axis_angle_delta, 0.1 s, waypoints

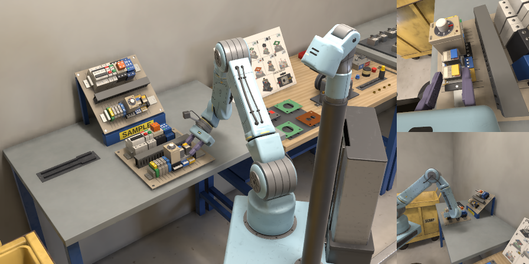R 389 -294 63, 58 61 -53, 73 -69 0, 39. Base. Camera 60 1122 1089, 16 -82 -55, -98 -18 -3

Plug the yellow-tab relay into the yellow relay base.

position: -0.8 -1.2 2.0; rotation: 0.47 0.42 -0.78 0.3
